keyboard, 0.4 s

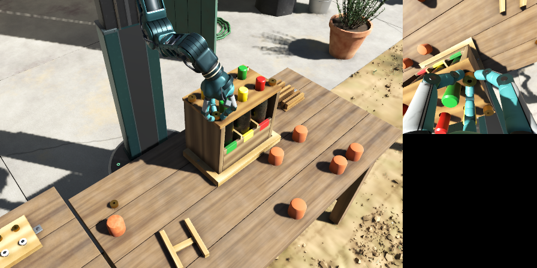R 46 743 806, 0 100 0, -97 0 25, 23, tips 0 -21 151, 17 10 151, -17 10 151. Base. Camera 1037, 0 72 70, 100 0 0

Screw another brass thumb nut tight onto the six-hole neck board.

> q14 thumb 0 -4 1 index 3 2 0 middle -5 2 2
